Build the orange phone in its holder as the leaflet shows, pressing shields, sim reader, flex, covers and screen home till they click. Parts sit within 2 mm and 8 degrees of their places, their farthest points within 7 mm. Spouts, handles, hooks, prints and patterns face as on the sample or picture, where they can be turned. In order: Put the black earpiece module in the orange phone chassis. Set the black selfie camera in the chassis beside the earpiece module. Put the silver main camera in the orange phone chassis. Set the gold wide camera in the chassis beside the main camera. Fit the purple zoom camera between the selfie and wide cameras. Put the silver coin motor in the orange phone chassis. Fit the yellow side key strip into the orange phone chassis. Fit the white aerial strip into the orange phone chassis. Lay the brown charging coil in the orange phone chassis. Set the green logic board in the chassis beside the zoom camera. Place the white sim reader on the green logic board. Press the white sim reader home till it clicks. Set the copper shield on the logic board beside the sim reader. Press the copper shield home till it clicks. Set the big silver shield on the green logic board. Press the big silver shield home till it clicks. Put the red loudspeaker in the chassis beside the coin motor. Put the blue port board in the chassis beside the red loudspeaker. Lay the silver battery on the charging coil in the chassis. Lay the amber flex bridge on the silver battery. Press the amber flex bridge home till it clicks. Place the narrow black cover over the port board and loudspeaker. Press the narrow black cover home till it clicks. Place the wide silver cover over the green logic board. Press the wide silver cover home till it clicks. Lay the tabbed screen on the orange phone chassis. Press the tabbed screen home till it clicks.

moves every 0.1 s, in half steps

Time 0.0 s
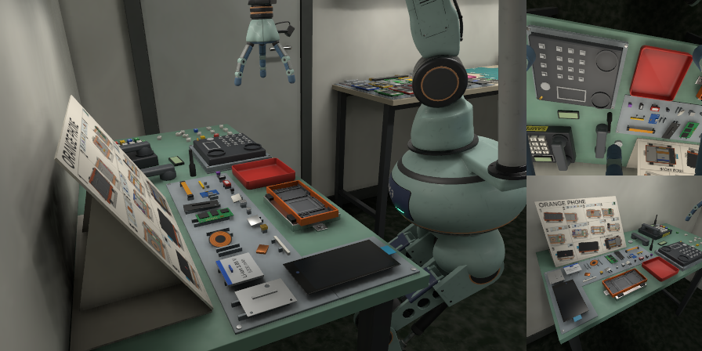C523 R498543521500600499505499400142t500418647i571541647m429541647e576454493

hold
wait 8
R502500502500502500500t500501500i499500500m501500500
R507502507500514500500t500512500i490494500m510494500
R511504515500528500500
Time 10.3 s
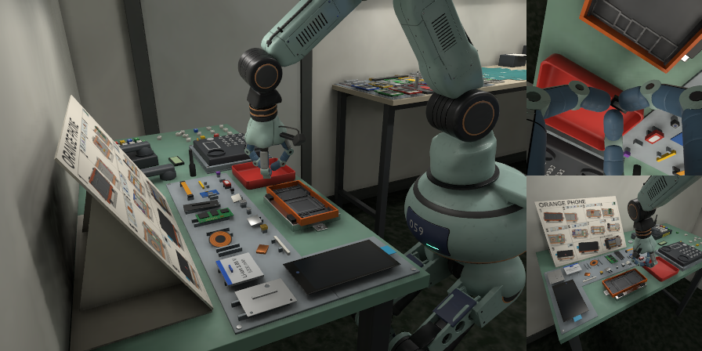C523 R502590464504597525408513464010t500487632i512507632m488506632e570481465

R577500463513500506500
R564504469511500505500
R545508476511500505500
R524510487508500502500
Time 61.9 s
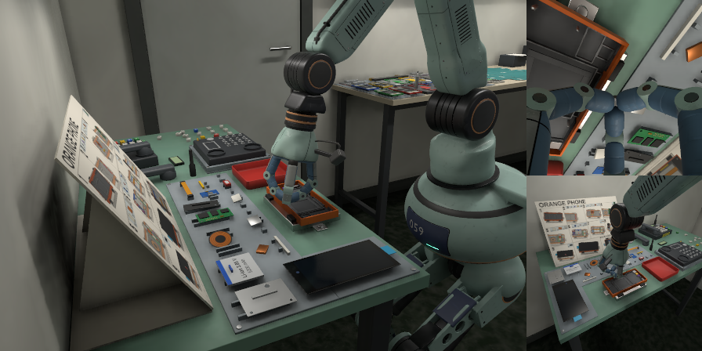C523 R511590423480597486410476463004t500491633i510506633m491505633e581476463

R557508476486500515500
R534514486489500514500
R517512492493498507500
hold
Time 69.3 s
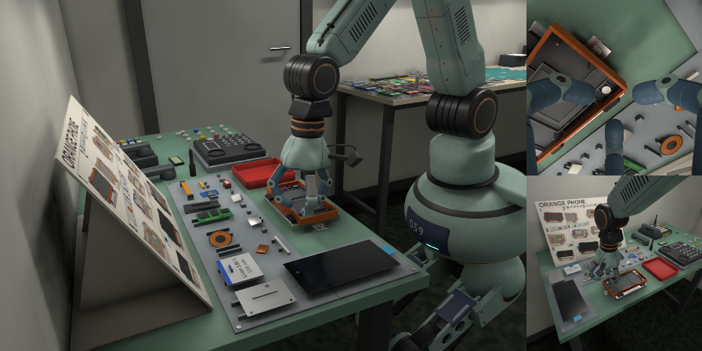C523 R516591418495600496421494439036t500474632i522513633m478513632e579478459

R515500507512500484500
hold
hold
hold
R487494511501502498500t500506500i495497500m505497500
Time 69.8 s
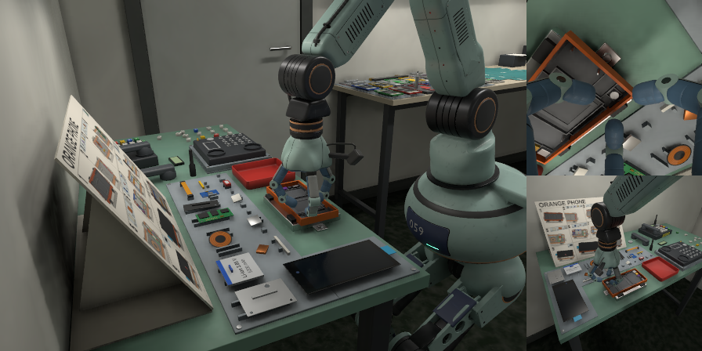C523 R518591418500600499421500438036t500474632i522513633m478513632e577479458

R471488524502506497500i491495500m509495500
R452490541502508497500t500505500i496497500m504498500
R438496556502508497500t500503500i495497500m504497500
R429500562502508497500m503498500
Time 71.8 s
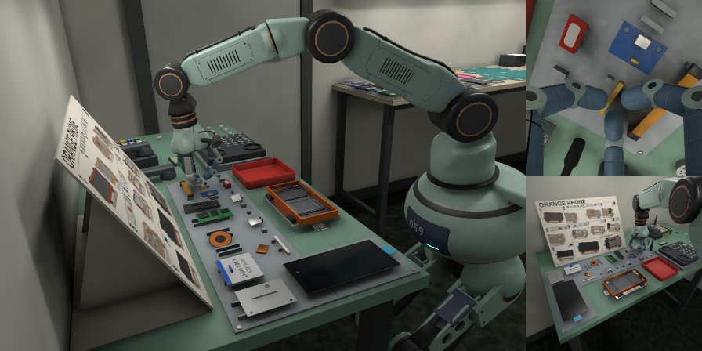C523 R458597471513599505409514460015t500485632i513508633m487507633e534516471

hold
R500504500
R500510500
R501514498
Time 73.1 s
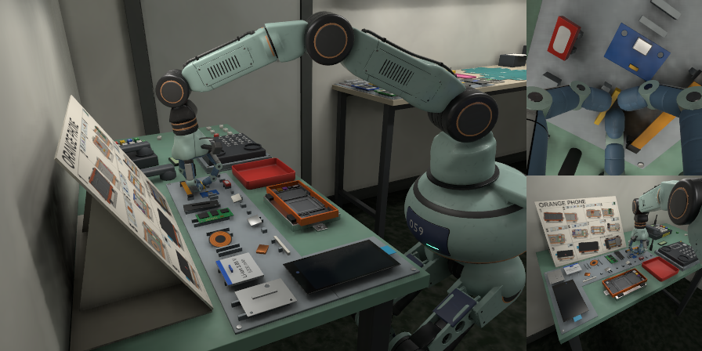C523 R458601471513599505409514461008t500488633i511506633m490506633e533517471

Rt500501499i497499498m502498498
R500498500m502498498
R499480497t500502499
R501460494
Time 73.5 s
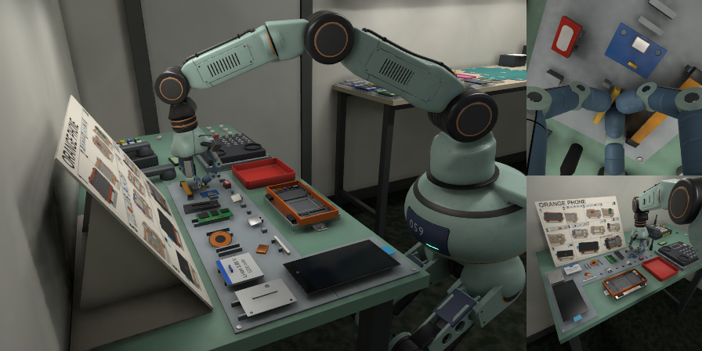C523 R458598470513599505409514461005t500488632i508506631m492505631e534517471

R521448485496500500500i499499499
R544450473490500496500
R569468465489500495500t500502499
R583490460490500494500
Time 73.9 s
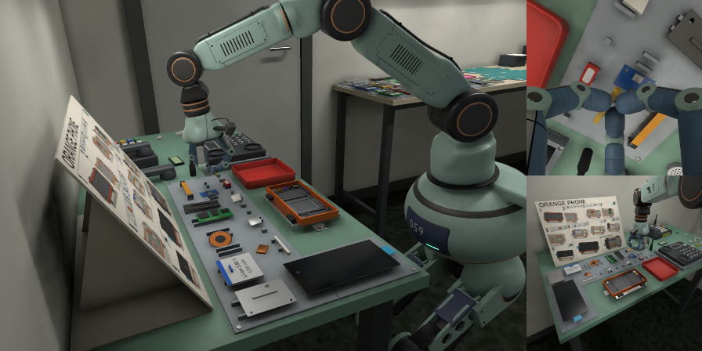C523 R469589464515599499409513460005t500488632i508505631m492505631e541505469

R591498459490500494500
R592500458489500495500
R592498458489500495500
R592498458488500493500
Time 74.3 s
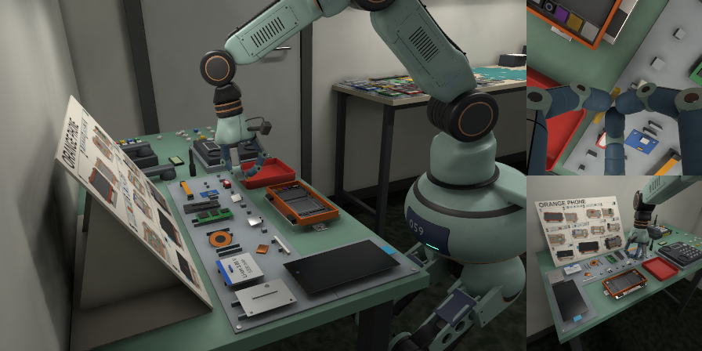C523 R489589454518598491410513459005t500489632i508505631m492505631e554492467

R590500456488500493500
R590500456490500494500
R589500458490500494500
R591500459488500493500
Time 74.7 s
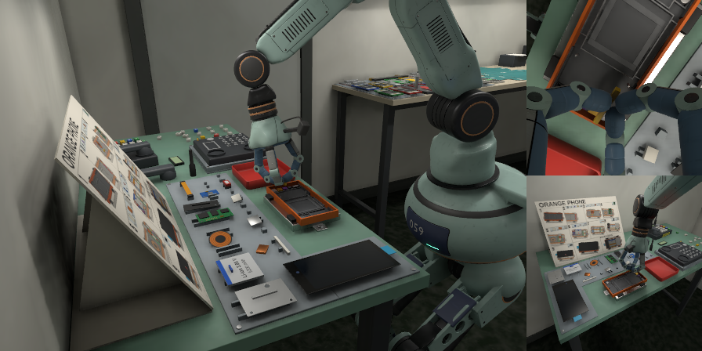C523 R509589444522596483410513458005t500489632i508505631m492505631e566483466

R586500459488502493500
R580500462489502495500
R560506471489500495500
R538510483490500494500
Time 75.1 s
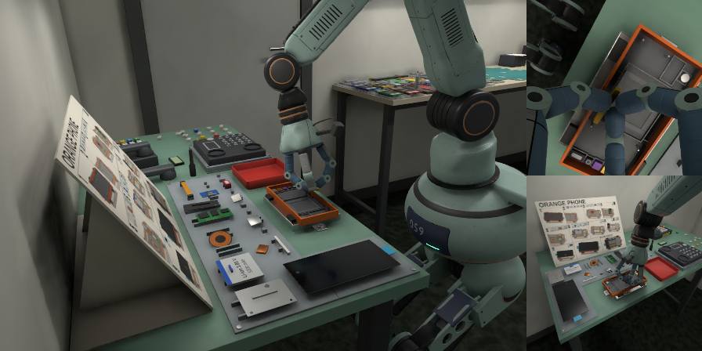C523 R525590437525594475410513458005t500489632i508505631m492505631e576478466

R519508493
hold
hold
hold
hold
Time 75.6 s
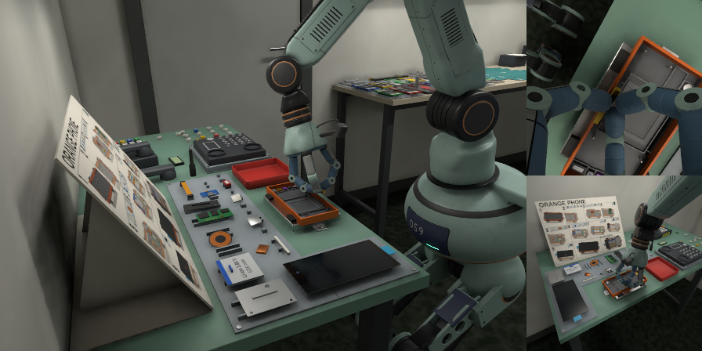C523 R526591436526593473410513457005t500489632i508505631m492505631e576478466

R497502498501500503500
R496504495501500505500
R498508496
R498510499
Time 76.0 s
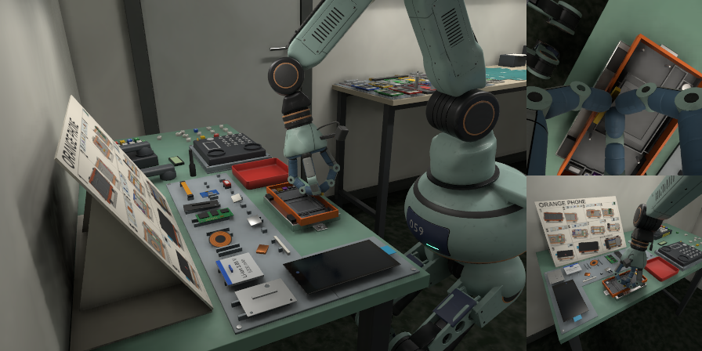C523 R525592435524594474410511457005t500489632i508505631m492505631e576478466

R498510499
R500508500
hold
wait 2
R500502500
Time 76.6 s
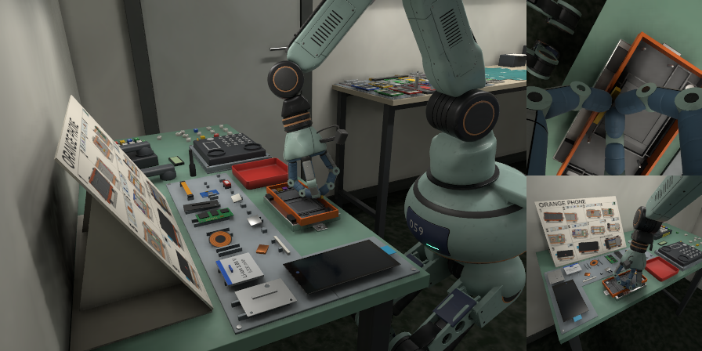C523 R525594435524594474410511458005t500489632i508505631m492505631e575479466

R500506500
R500506500
hold
hold
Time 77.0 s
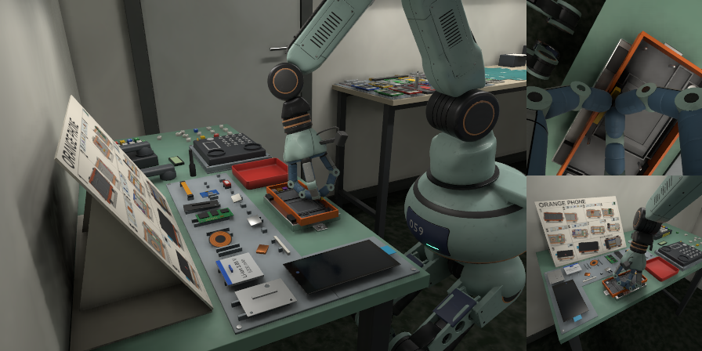C523 R525594435524594474410511458005t500489632i508506631m492506631e574479466

hold
R500498500
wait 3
Ri500499500
Rt500499500i502500501m499500501
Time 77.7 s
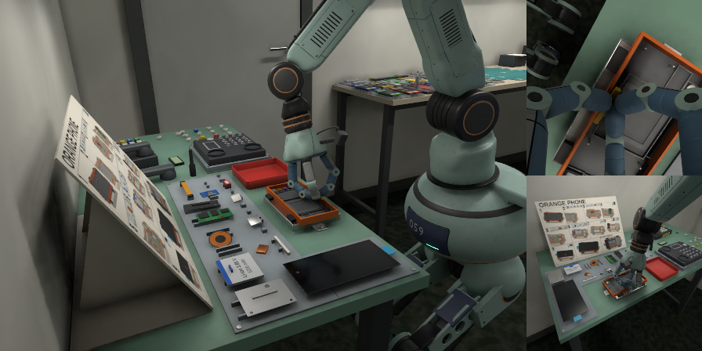C523 R525594435524594474410511458005t500489632i508506631m492506631e574479466

Rt500497500i504501501m496501501
Ri505502501m495502501
Ri503502501
hold
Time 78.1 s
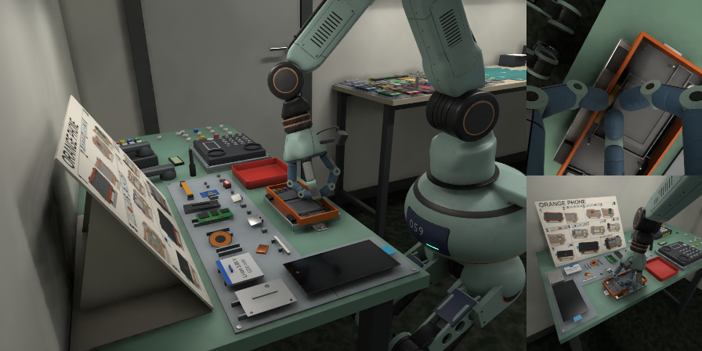C523 R525594435524594474410511458012t500486632i512507632m488507632e574479466

hold
hold
R495486492504510500500t500499500i501500500
R490474482510522504500
R477478460515536507500
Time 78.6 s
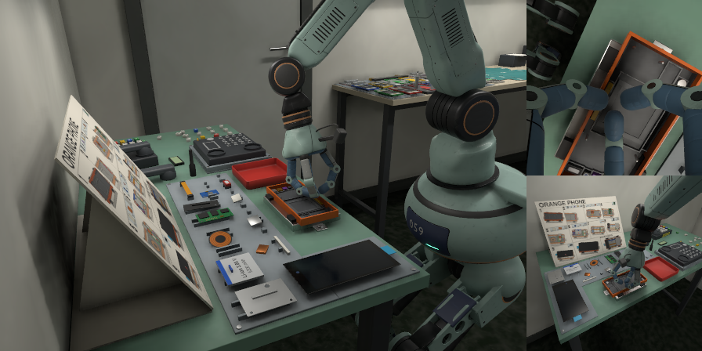C523 R524592434522594475408512463014t500485632i513507632m487507633e577478466

R465488441517548506500
R458496427518556509500
R455500423517556510500
R456498422513556513500
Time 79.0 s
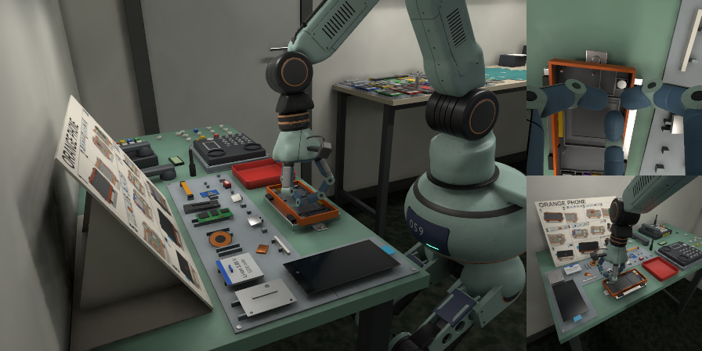C523 R515590419508598484400508505014t500485632i513507632m487507633e575479461

R455500423511558513500
R461510429508558514500
R468522441506554513500
R481530465504546512500
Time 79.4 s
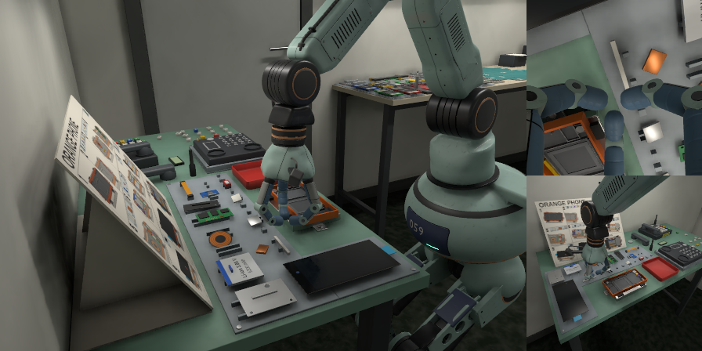C523 R507591406494599491409499542014t500485632i513507632m487507633e571484452

R492532486501534510500
R499520497499518506500
R502508501501506503500
hold
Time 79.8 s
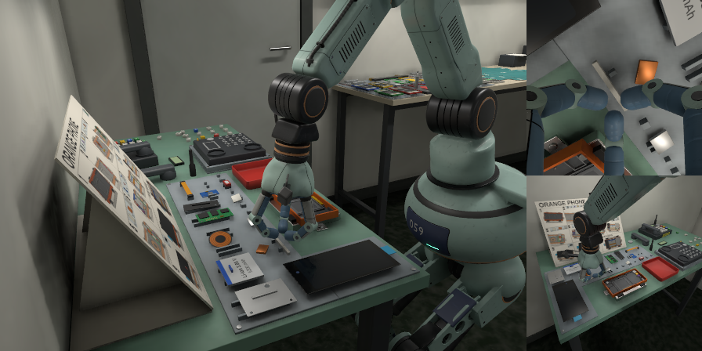C523 R505597403487599495420493560014t500485632i513507632m487507633e570485450

R500500500
hold
R499504502
R500510500
R500514500
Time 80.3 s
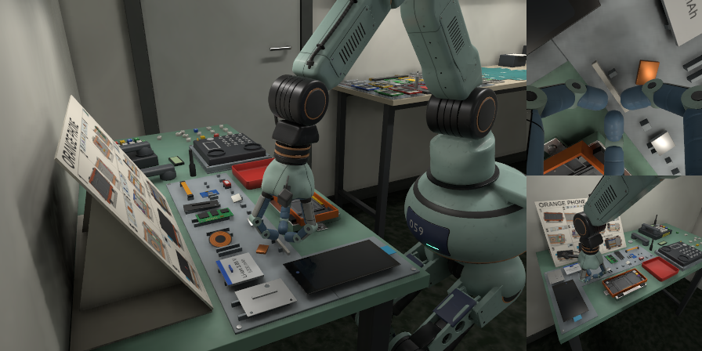C523 R505598403487599495420493560014t500485632i513507632m487507633e569486450

R500514500
R500512500
R500510500
hold
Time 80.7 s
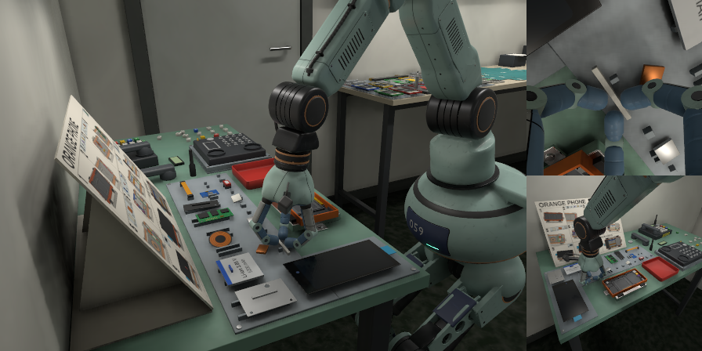C523 R505600403487599495420493560014t500485632i513507632m487507633e568487449

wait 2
R500502500
hold
R500502500
hold
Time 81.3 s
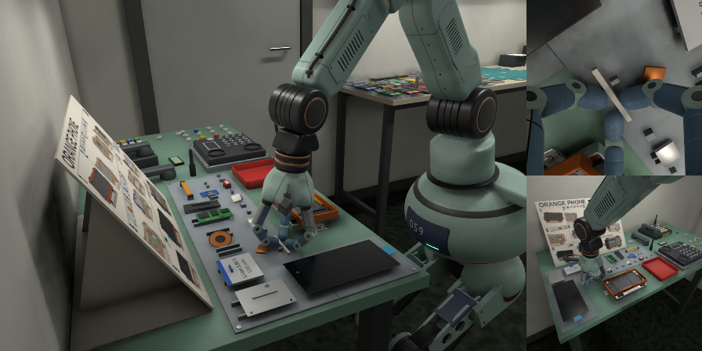C523 R505601403487599495420493560014t500485632i513507632m487507633e568487449

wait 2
Rt500505500i496498500m504498500
hold
Rt500500501i499500500m501500500
Rt500501499i497499498m503498498
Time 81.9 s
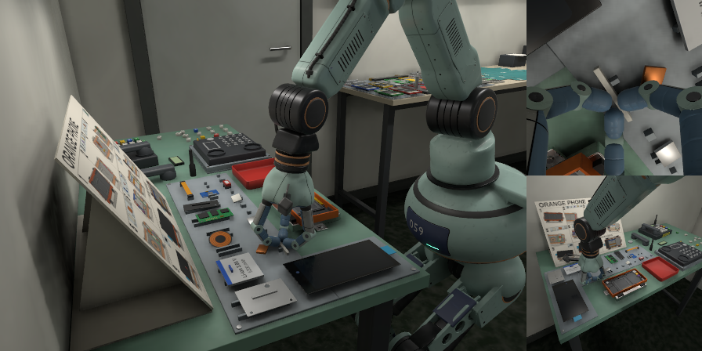C523 R505601403487599495420493560008t500489632i511506633m490506633e568487449

hold
Rt500502499i497498499
hold
hold
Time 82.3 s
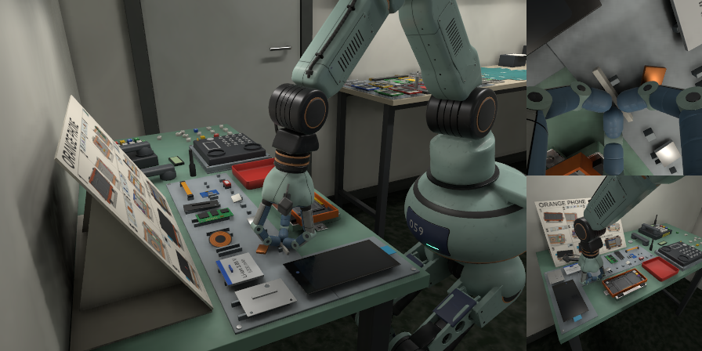C523 R505601403487599495420493560006t500489632i510506632m491504632e568487449

R502490501
R502472504
R507454516503500502500
R511442532510500504500
